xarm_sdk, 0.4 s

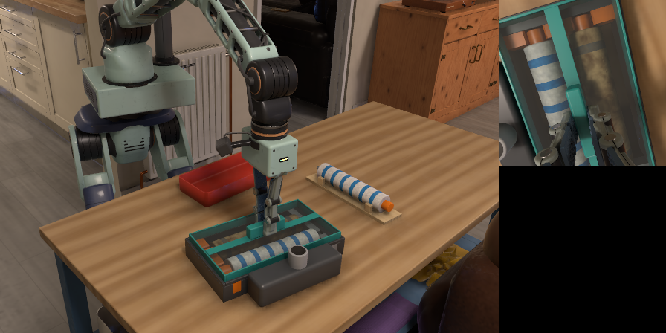R 680 84 79, 0 0 -100, -100 -8 0, 15. Base. Camera 1378 -304 611, -79 40 -46, 44 90 2
arm.set_servo_cartesian([680.4, 83.7, 78.8, -179.8, 0.0, -85.3])
arm.set_gripper_position(94)
base.move(0.0, 0.0, 0.0)

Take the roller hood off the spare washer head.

arm.set_servo_cartesian([680.4, 83.2, 109.2, -179.9, -0.1, -85.3])
arm.set_gripper_position(3)
base.move(-0.2, 0.1, 0.0)
